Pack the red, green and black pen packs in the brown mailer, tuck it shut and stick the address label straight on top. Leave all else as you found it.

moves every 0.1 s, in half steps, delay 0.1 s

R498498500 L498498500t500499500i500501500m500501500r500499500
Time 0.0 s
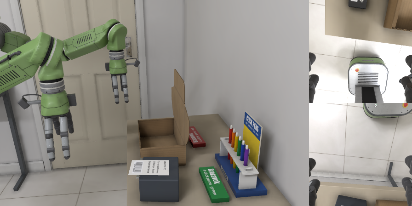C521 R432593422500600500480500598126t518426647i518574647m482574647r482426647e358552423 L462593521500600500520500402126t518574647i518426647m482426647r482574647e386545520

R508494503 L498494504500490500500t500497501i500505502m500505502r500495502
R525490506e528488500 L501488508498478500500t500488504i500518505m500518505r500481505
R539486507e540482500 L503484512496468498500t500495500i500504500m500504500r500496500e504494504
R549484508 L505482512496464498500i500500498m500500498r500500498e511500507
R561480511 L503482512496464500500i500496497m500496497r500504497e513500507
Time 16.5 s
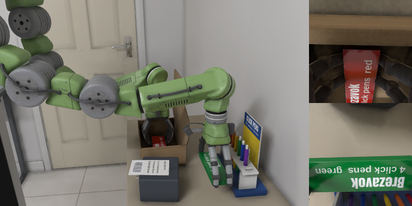C521 R539619424500600500492500600126t518418641i518581641m482582641r482418641e462560422 L499630489501599484600500509046t518531647i518469646m482469646r482531647e424586511

Lt500502500i500498500m500498500r500502500
Lt500502500i500498500m500498500r500502500
Lt500505500i500495500m500495500r500505500
Lt500504500
hold
hold
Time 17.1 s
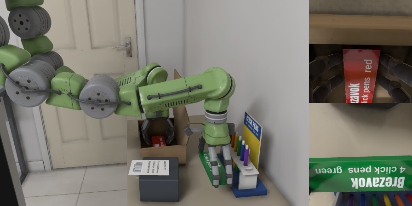C521 R539619424500600500492500600126t518418641i518581641m482582641r482418641e462560422 L499630489502599484600500509056t518537647i518465646m482464647r482536647e424586511

hold
hold
L498480500
R496496499 L496458503i500499501
R487492486 L495434505500498500500
R474484471 L489416508500494502500
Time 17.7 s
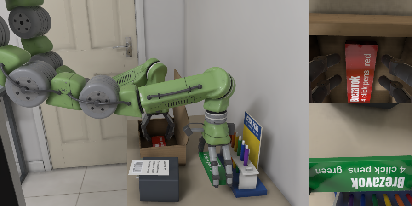C521 R539619424500600500492500600126t518418641i518581641m482582641r482418641e462560422 L499624490502599484600500509059t518537647i518463646m482463646r482537647e424585511

R455474456 L479418518503482504500
R438466447 L471434530503472505500m500499500r500501500
R420462457 L473454536503466505500
R410462477 L479470539504462507500
R412470518 L485482538504462507500
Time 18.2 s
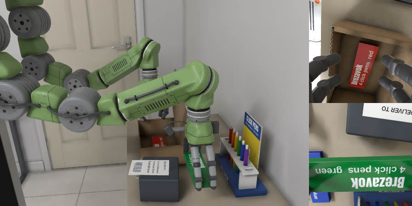C521 R526612413501600500492500600126t518418641i518581641m482582641r482418641e450566417 L494607495502599486596502528059t518537647i518462647m482463646r482537647e423577513

R423480556 L491490536503462505500t500501500
R445490584 L497496535503462505500
R463494601501498504500 L499498535505464505500
R472498607 L501500535505464505500
R477500609 L503502534503462504500i500499500m500499500r500501500
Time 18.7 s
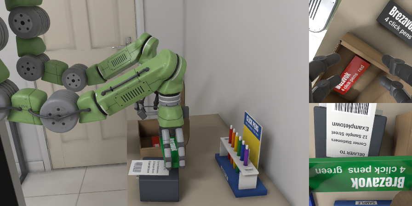C521 R508607432500600500491500600126t518418641i518581641m482582641r482418641e435570423 L493605506501600491577505563060t518538647i518462647m482462646r482538647e421572516

R479500608 L505502536503462504500
R480500606 L505504538505462503500
R480504606 L507506535504462501500
R480508606 L509508535504462501500t500501500
R482518604 L511512535505462503500
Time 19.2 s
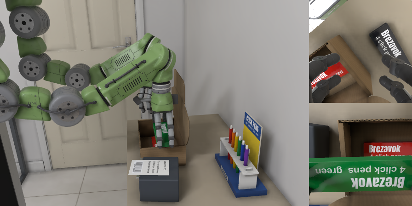C521 R503608461500600499491501600126t518418641i518581641m482582641r482418641e435571434 L495607516501600494549505587061t518538647i518462647m482462646r482538647e422572518

R482530595 L513514532504462501500
R488552562 L512518530504464501500
R493570528 L512520528504462501500i500499500m500499500r500501500
R497564507 L513524526504462501500
R499546496 L515526526504464501500
